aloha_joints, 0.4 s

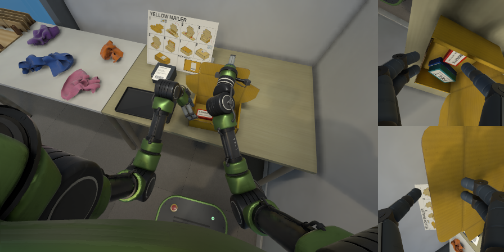R joints -30 12 107 -65 -36 -128, 685 -19 283, 86 -7 -50, -50 0 -87, 62, tips 0 -40 146, 12 39 147, -12 39 147. L joints -4 7 110 7 -78 -145, 560 109 112, 2 -47 -88, 94 31 -14, 64, tips 0 41 145, 12 -40 146, -12 -40 147. Torso joints 558. Base. Camera 97 16 806, 47 12 -87, 24 -97 0
[-0.070, 0.131, 1.927, 0.121, -1.365, -2.534, 0.51, 0.000, 0.041, 0.145, 0.012, -0.040, 0.146, -0.012, -0.040, 0.147, -0.523, 0.207, 1.871, -1.140, -0.629, -2.234, 0.49, 0.000, -0.040, 0.146, 0.012, 0.039, 0.147, -0.012, 0.039, 0.147, 0.558, 0.000, 0.000, 0.000]

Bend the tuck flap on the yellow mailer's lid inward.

[-0.068, 0.124, 1.917, 0.122, -1.350, -2.538, 0.51, 0.000, 0.041, 0.145, 0.012, -0.040, 0.146, -0.012, -0.040, 0.147, -0.521, 0.196, 1.840, -1.218, -0.601, -2.151, 0.49, 0.000, -0.040, 0.146, 0.012, 0.039, 0.147, -0.012, 0.039, 0.147, 0.558, 0.000, 0.000, 0.000]
